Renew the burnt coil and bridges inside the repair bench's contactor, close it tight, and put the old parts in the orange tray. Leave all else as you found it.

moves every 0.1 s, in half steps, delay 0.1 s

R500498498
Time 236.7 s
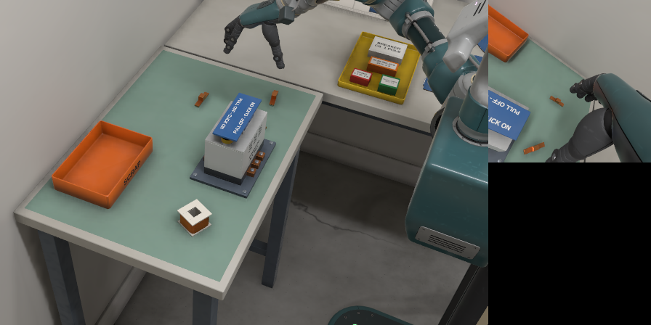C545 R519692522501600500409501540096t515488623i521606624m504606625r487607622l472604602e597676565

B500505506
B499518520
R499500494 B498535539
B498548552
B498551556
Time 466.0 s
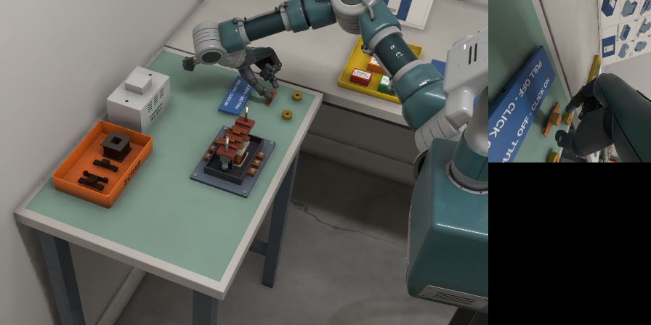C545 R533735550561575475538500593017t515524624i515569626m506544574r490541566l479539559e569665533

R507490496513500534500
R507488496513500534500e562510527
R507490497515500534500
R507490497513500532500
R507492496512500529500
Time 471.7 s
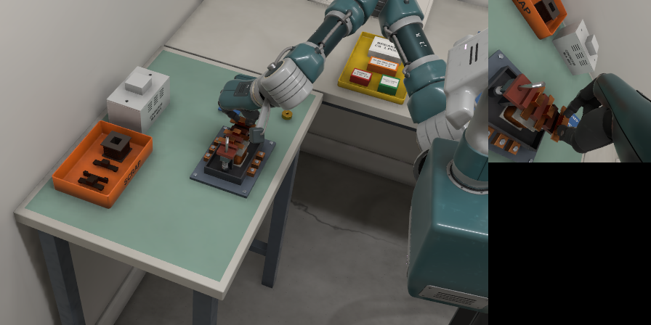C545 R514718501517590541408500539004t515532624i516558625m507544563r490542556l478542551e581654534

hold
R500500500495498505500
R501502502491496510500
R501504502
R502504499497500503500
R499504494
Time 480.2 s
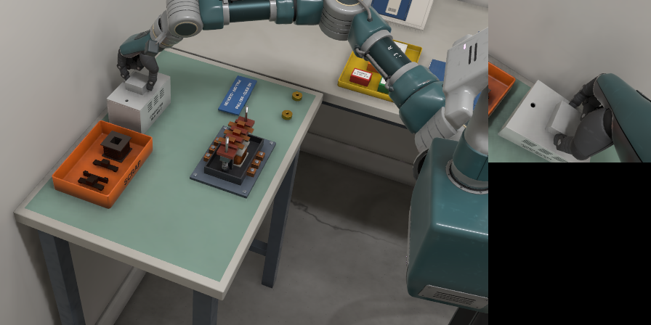C545 R457721531500600499408500538024t515519624i514572625m507544566r490540559l479540553e563666530

R501496496m500501498r500501498l500501499
R505482495e501486496
R514458491e508480500
R529438480m500500499r500501499l500501499e523476507
R551432467e540474515
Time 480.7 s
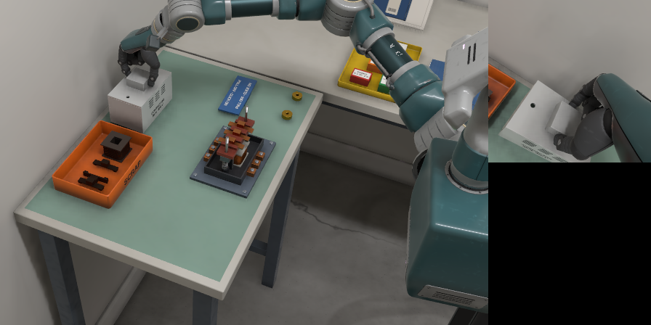C545 R458715530500600499408500538024t515519624i514572625m507545563r490541557l478541552e564663529

R568430456e551472518
R575434452e555478519
R577440450e554482516
R580444449e552484514
R582448449500498498500e550488514
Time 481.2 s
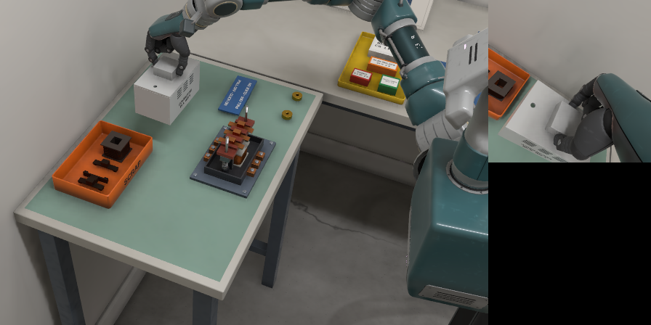C545 R476699518499600500408499538024t515519624i514572625m507545563r490542556l478542551e577657534

R582450447e548492513
R582454445e545494510
R584456446e543494508
R584462446e541496507
R582468445t501528492r499501500e539496507
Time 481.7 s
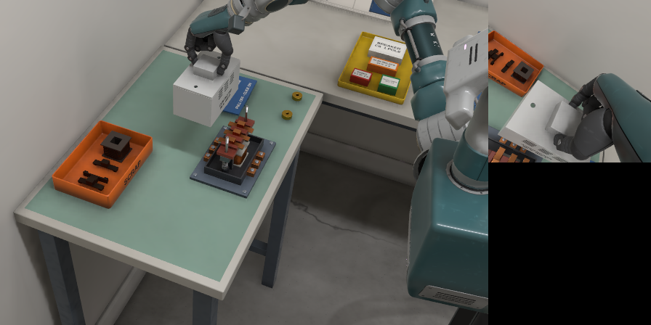C545 R497687505500600500407500538024t515519624i514572625m507545563r490542556l478542551e590654537

R573484451
R556500462
R534522475
R515544489
R505554497
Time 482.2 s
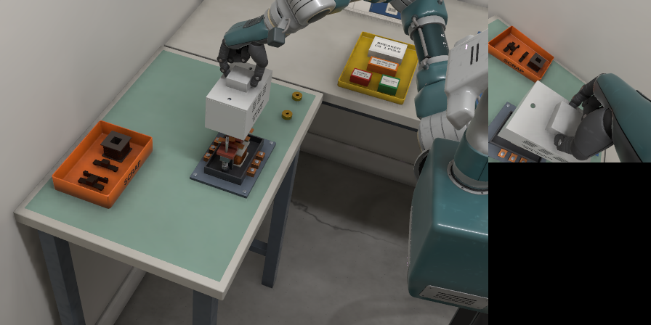C545 R511688495500600500407500538024t514519624i514572625m507545563r490543556l478542551e597655538

R502548499500498500500
R501530496
R501512496
R501502496
hold
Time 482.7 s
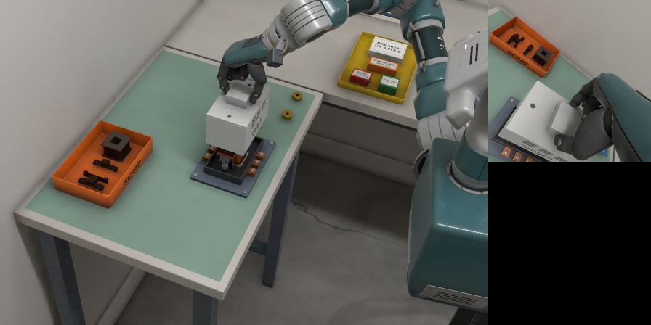C545 R511697495500600500407500537024t514519624i514572625m507545563r490543556l478542551e598659540

hold
hold
R500516498
R499534496498500500500
R499546496e505512505
R500548498
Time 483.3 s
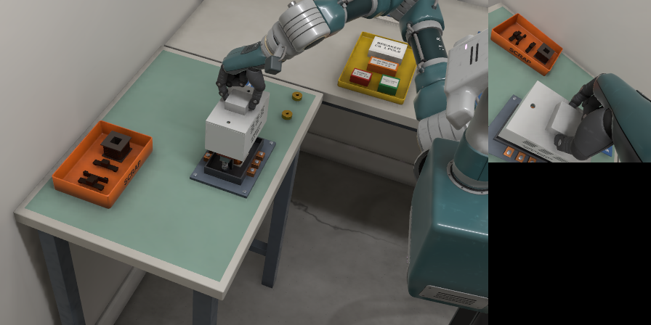C545 R511702495500600499407501537024t514519624i514572625m507545563r490543556l478542551e598661540

R502542499
R503534497
R501518496
R500504498
hold
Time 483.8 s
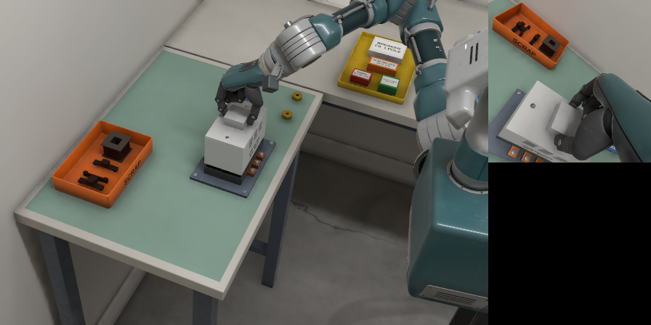C545 R511711495500600499407501537024t514519624i514572625m507545563r490543556l478542551e598664541

hold
R502508499
R502518499
R503516497
R501504496
hold
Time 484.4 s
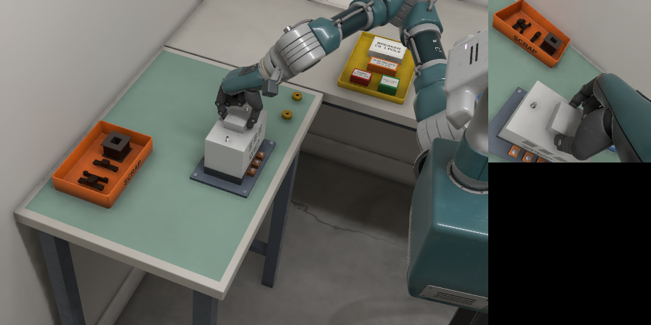C545 R511713495500600499407501537024t514519624i514572625m507545563r490543556l478542551e598665542

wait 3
R502500499t500514497i502486497
Rt501500500i500499500
Rt500499500i500501500
Rt500499500i500501500
Rt500499500i500502500
Rt500498500i500502500
Rt500493500i500508500m500499504r500499502l500499503
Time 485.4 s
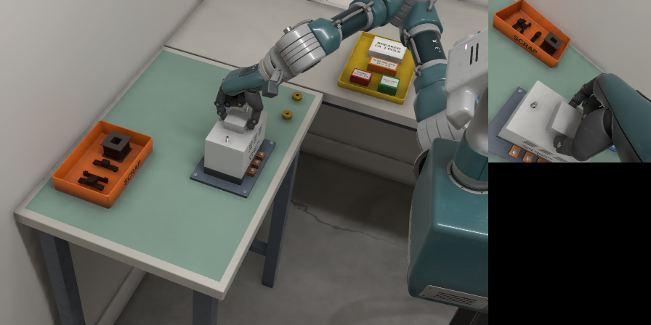C545 R511713495500600499407501537028t514516624i514575625m507545563r490543556l478542551e598665542

Rt501495500i501507500m500498507r500498506
Rm500499508r500499505l501498506
Rt501500500m499500506
Rm499501504r500500502l500500503
Rm500500503r500500502l500500502
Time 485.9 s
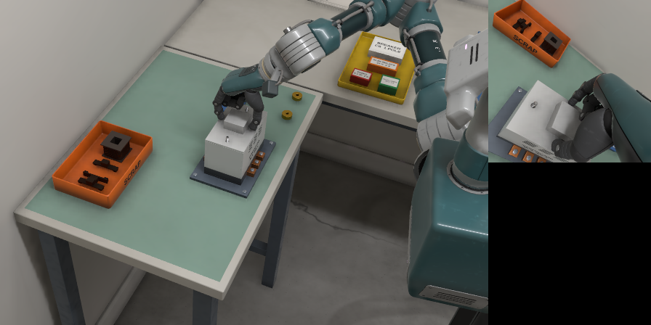C545 R511713495500600499407501537036t515511624i515582625m506543572r490541562l479539557e598665542

R500486498m500500502r500500502
R500464498500498500500r500500502
R509454506500486500500l501500501
R522458521500468500500
R539474544500450500500r500499501
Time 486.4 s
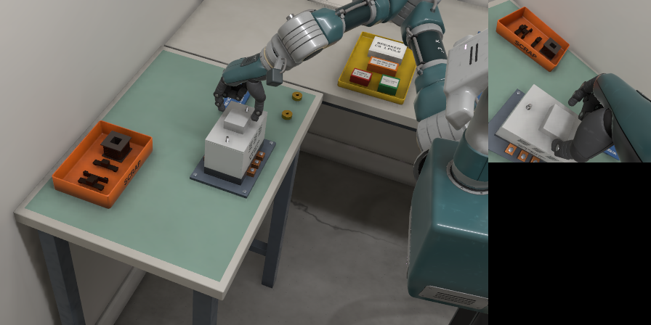C545 R512707496501600499405501530036t515512624i515582625m506543574r490541565l479539559e599665542

R553492564500436500500
R561510576502426500500r500499501
R563524576502422500500
R561534574502422500500
R560544571502422500500e548554488
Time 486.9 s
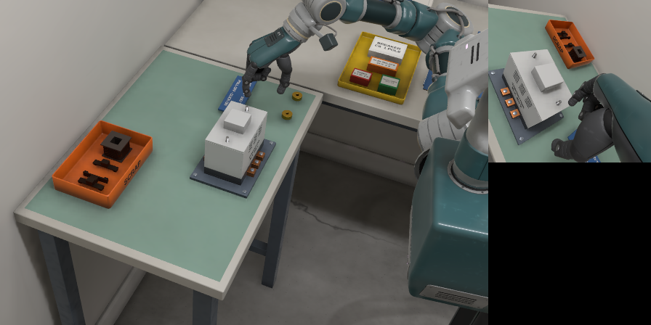C545 R527708514501600499405500470036t515512624i515582625m506543574r490540566l479539559e622685544

R557554566502422500500e527538492
R552562561502422500500e513522495
R543568553502424500500e498506500
R534574541502428500500e491486504
R523568526502438500500
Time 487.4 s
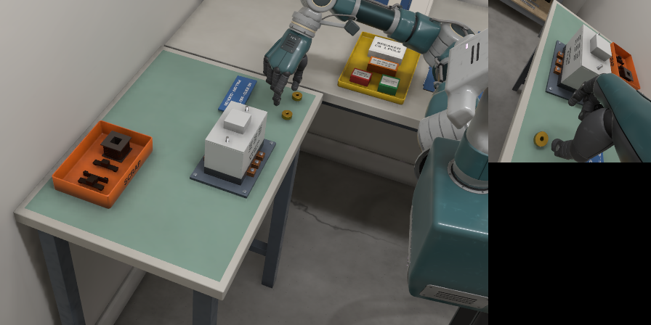C545 R540724531500600499446500416036t515512624i515582625m506543574r490540566l479539559e628693542

R514554511502454500500
R505532503502472500500
R502514499
hold
hold
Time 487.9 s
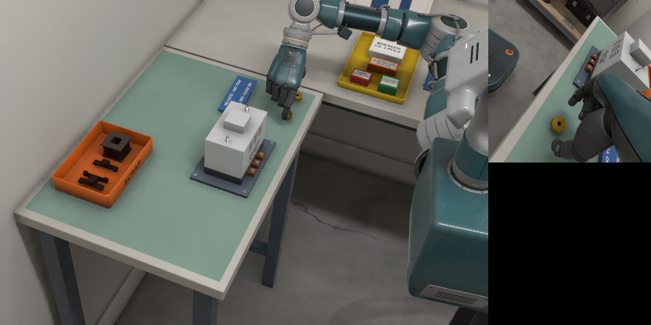C545 R542734533500600500472500404036t515512624i515582625m506543574r490540566l479539559e625689543

hold
R500510498t500505500i500495500
R502522499
R503526497t500505500i500495500
R503522497t500504500i500495500
R502512499t500504500i500495500
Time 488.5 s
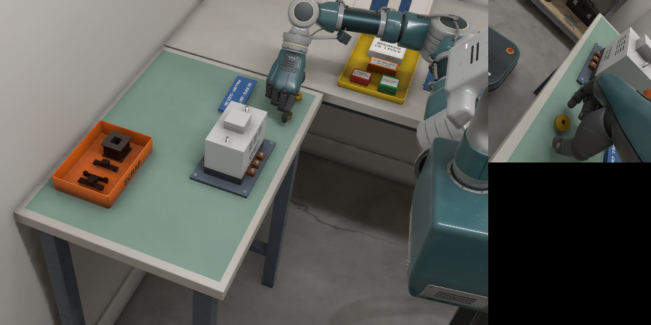C545 R542738533500600500472500404029t515516624i515577625m506543574r490540566l479539559e625689543

R500504498i500497500
Rt500505499i501494499m500500499
Rt500501500i500499500m500501500
Rt500504499i500495499m500500499r500500499
Rt499500500i499500500m500500501r501500500
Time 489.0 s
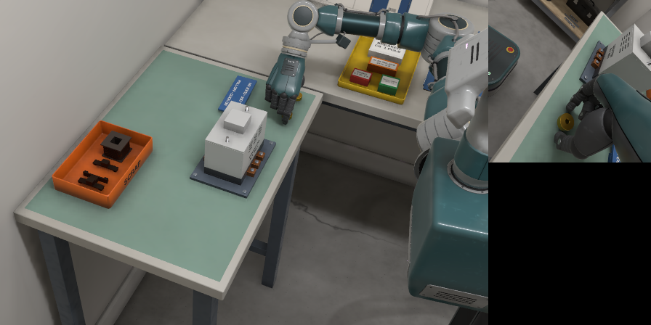C545 R542740533500600500472500404019t515522624i515570625m506544573r490540566l479539559e625690543

R500498498t500503500i500497500r500500501
Rt500503501i500498501r500500501
Ri500497501
R501498496t500504500i500496500
Rt500505500i500494500
Ri500494500
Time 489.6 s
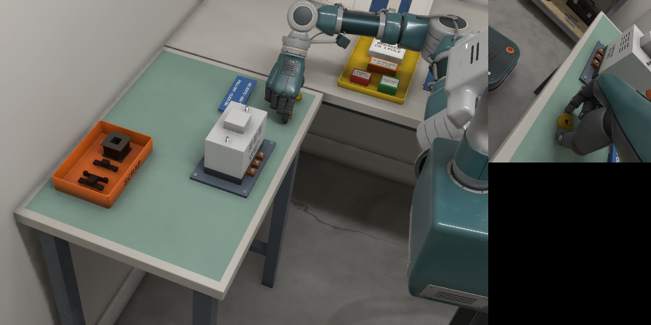C545 R542740533500600500472500404014t515526624i515567626m506543574r490540566l479539559e625689543

Rt499504500i500494500
Rt500504499i500495499r500500499
Rt501510497i501491497m500500497r500500497l500500498
Rt502515495i502486495
Rm500500497r500500497l501500497
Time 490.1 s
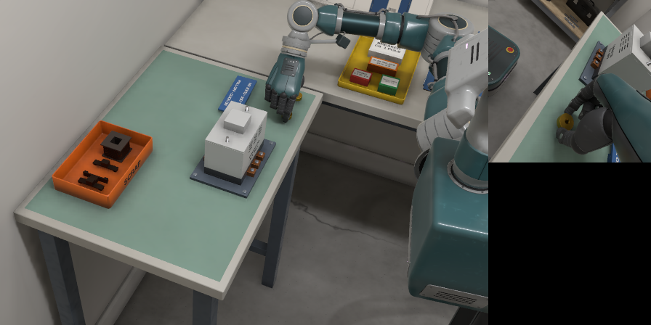C545 R542740533500600500472500404010t515528624i515563626m506544573r490540565l479539558e625689543

Rt501516496i502485495m500500497r500500497
Rm500500497r500500497l501500498
Rm500500497r500500497l500500498
hold
Rt502515496m500500497r500501497l500500498
hold
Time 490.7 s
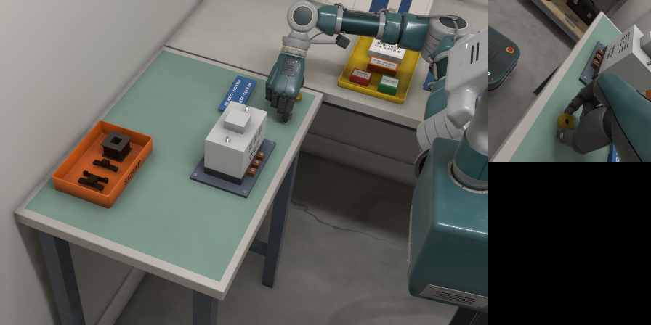C545 R542740533500600500472500404009t515529624i515563626m506544568r490540560l479540554e625689543

R500496498m500500497r500501498l500501498
R500490498500496502500
R499466494500484502500m500500497r500501498
R494440488500470500500
R484420472502450499500m500501498r499501499l500501499
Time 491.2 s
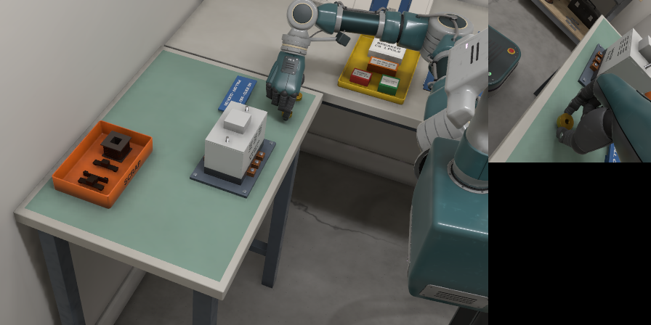C545 R542737533500600500476500403009t515529624i515563626m506544564r490541557l479541552e624689543

R472414454502436500500
R461418438500428500500
R457426429500428498500r500502499
R452434423500428498500
R449442420500428500500
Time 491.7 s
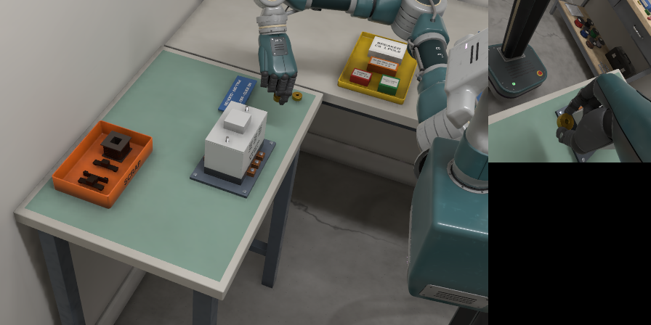C545 R534716521500600500532500405010t515529624i515563626m506545562r490542556l478542551e602673544

R448450416500428500500
R446456414500428500500
R445464411500430500500e388460441
R443472411500430500500e395454429
R446488414500432500500e405452421
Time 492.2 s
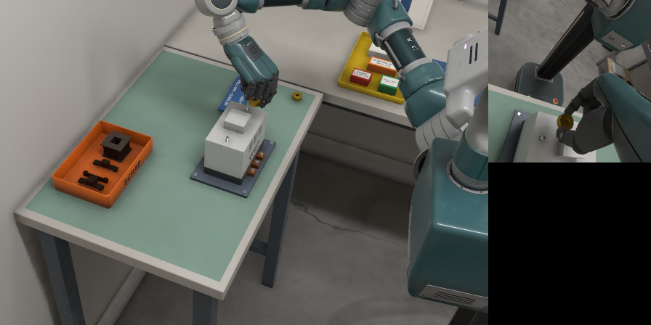C545 R519704499500600500583500445010t515529624i515563626m506545562r490543556l478542551e573659533

R452502421502438500500e420456420
R467522445502444500500e442476439
R484534472500452502500e463496465
R496530491500458502500e481502483
R500518498500466500500e488500489
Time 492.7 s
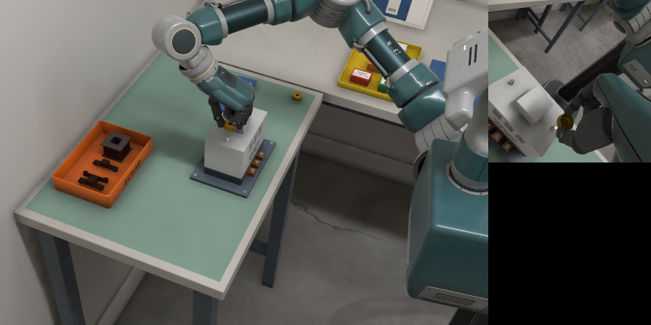C545 R508706483500600500600500496010t515529624i515563626m506545562r490543556l478542551e554651516

R501508496500480500500e494498492
hold
hold
hold
hold
R499500498
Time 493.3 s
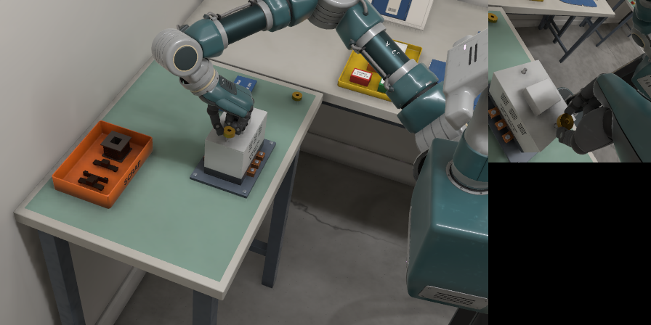C545 R508709483500600500599500512010t515529624i515563626m506545562r490543556l478542551e553650514

R496502499
R499504498
R500506498
R502508499
R502510499
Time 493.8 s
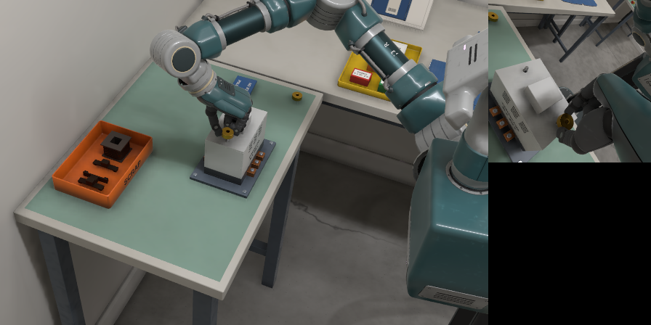C545 R507710483500600500599500512010t515529624i515563626m506545562r490543556l478542551e552651514

R503510497
R501506496
R500502498
hold
hold
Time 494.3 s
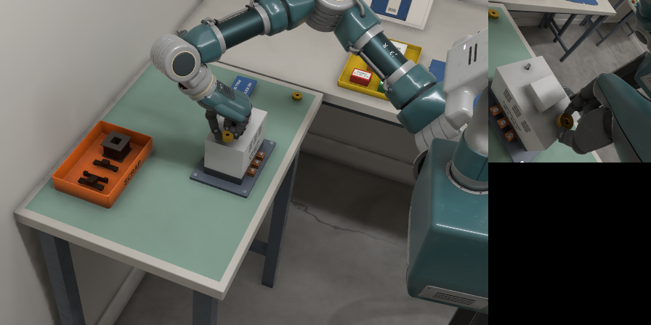C545 R507712483500600500599500512010t515529624i515563625m506545562r490543556l478542551e552652515

hold
hold
R501500496
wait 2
R503500497500544500500e511504513
R503502495500590500500e523506526
R503502497500612500500
R503500497500614502500
R503502497500614502500e562542568
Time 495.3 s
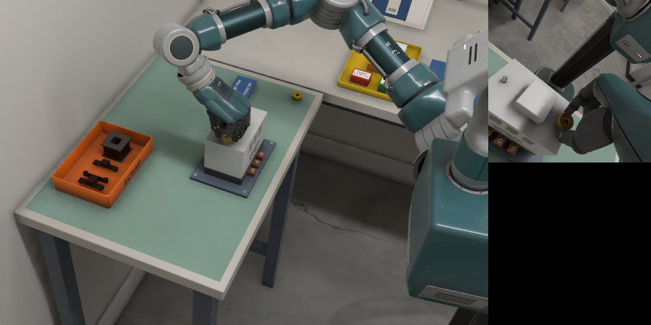C545 R507713483500600500592500462010t516529624i515562625m506545562r490543556l478542551e556653519

R503502497498614500500
R501502496498614500500e582542564
R501500496500614502500
R501500496500612502500e593514544
R500502498500612502500
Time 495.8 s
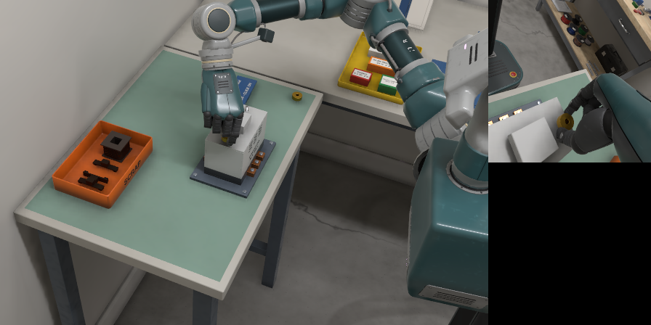C545 R507713482500600501514501401010t515528624i515562625m506545562r490543556l478542551e575662535

R500502498498606501500e581498523
R500500498498598501500
R500500498500590502500e552482504
R500502498500584500500
R500500498500580500500e523482497
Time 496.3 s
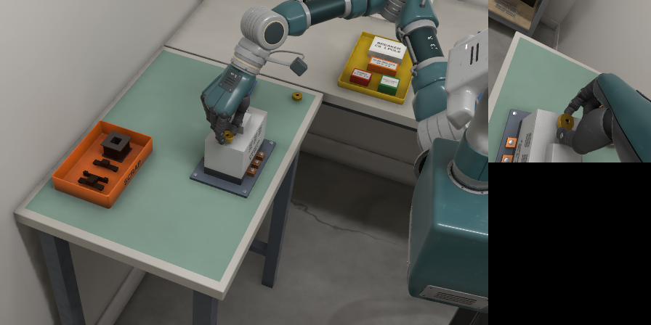C545 R507713482500600500430500429010t514529624i515562625m506545562r490543555l478542551e594659539

R500502498500580500500e506498501
R502502500500580500500t503516496i502487496e491510502
R502500500500582500500e475512500
R502500500500592500500e453502491
R500502500500604500500
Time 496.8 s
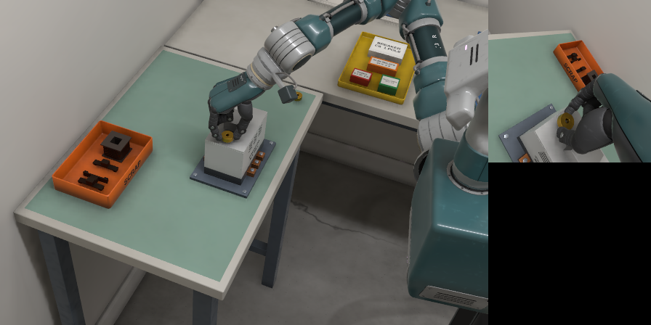C545 R507713483500600500400500493009t515530624i515563626m506545562r490543555l478542551e594658539

R500502500500610500500
R502500500500614500500e411440441
R502500500500614500500
R504502499500614500500e417450425
R504502499500614500500e425458425
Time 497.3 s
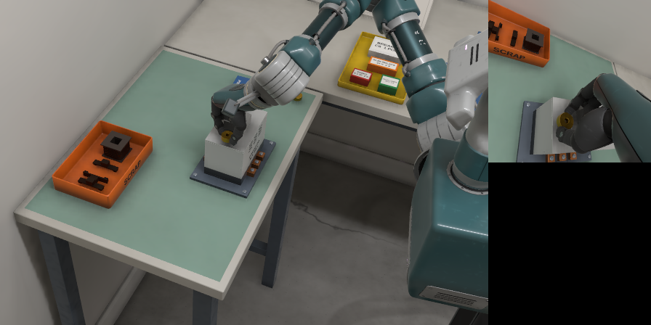C545 R507713483500600500439500579010t516529625i515563626m506545562r490543555l478542551e573647527

R504500499500614498500
R504502499499614498500e441490443
R506502499498612500500e458482443
R506500499500600500500
R507502497500584498500e478482460
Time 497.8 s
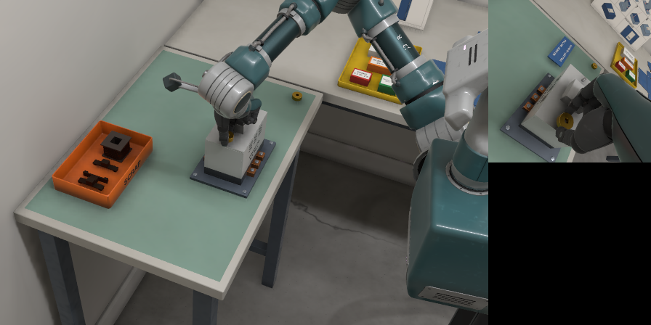C545 R507713483500600500536500593010t516529625i515562625m506545562r490543555l478542551e557640511

R507504497499572498500e490444426
R505500497498552500500e500436420
R503498497500526502500
hold
hold
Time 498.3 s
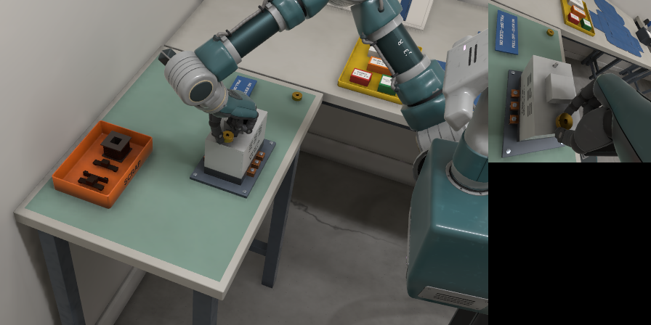C545 R507713483500600501580499561010t517528625i515562625m506545562r490543555l478542551e555630496

R502500499498496500500t500516495i502489497
R502500499498476500500t500508498i501495499
R502500500500450500500t500499500i500499500e512490503
R502498500500418502500t500499500i500501500
R500496500500394500500t500499500i500502500e536498541
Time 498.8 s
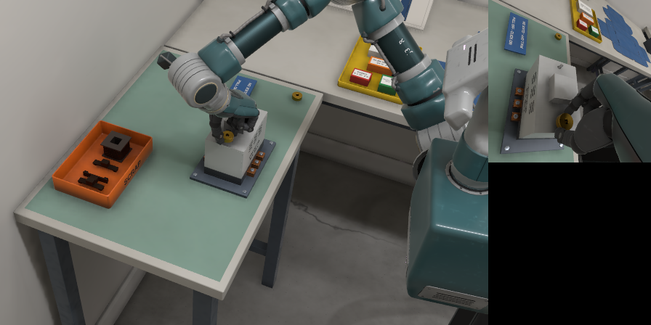C545 R507713483500600500569500572012t517526625i516562625m506545562r490543555l478542551e556629497

R498494500500384500500t499499500i500503500e540524575
R496494499500382500500t500497500i500504500e545544597
R497494497500382502500t499496500i500506500m500500502r500499502l500499503e557550599
R499494494500384502500t499498499m500498507r500498506e565564601
R501494494501384502500t499500499m500498508r500498504l501498506
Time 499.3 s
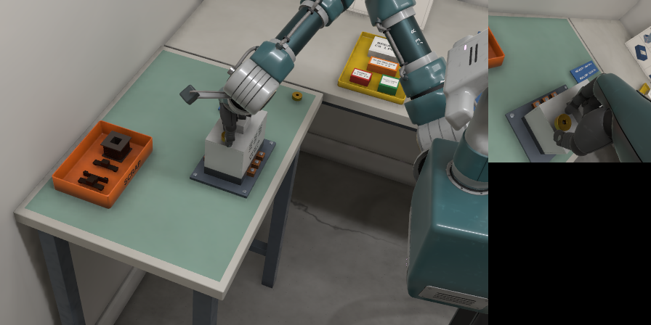C545 R507712484501600499474501597018t517523625i515567625m506545563r490543556l478541552e568635515

R501498496502384500500t499502500m500499507r500498506
R499498496502386500500m500501505r500499505l500500503
R499500496500392500500t499501500m500500502r500500505l500500502e580572562
R501500496500398500500m500500502r500500502l500500502
R501498496500406502500m500500502r500500501
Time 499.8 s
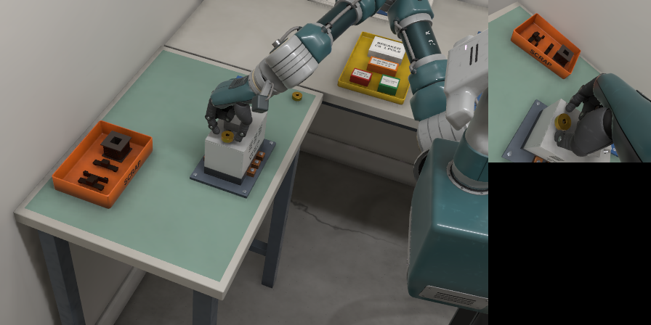C545 R507711483501600500404501527018t515524625i516570626m506543573r490540565l478540558e588653536

R501498496500410502500
R500500498500410500500
R500500498500410500500e495552513
R500500498500406500500e473562510
R502500499500402498500e456560504
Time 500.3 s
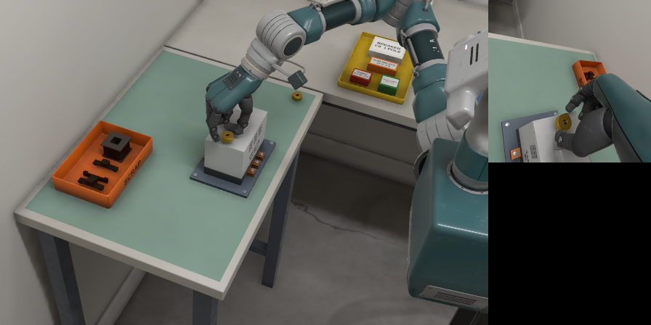C545 R507711482500600501415500447018t515524624i516570626m507543574r490540566l478539559e595666541

R503500497500396500500
R503500497500388500500
R503498497500384500500
R503498497500382500500
R503500497502382500500e406490454
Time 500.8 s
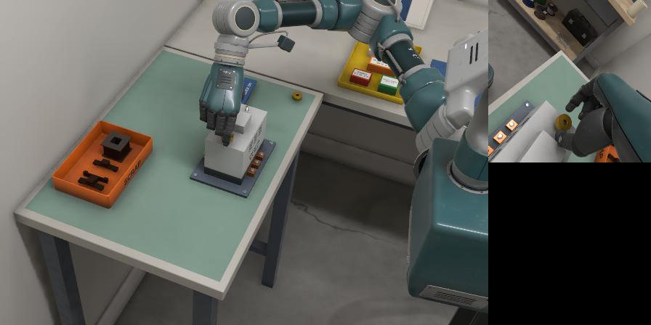C545 R507711482500600500495500400017t515524624i516570626m507543574r490540566l478539559e578675539

R502500499502382500500
R504500499502382500500e418486446
R504504499502386500500e430476447
R502504499504390501500e451436446
R500506500506388501500e465400437
